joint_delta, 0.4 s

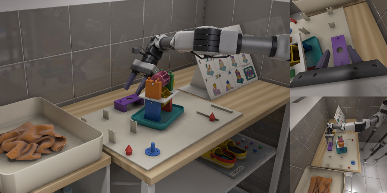R joints -39 94 108 74 119 97 -122, 864 190 81, 6 70 -71, 100 -9 0, 57. Torso joints 639. Base. Camera 27 1183 590, 57 -73 -38, -78 -62 2

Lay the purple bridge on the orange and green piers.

R500500500500500500500521 B500500500
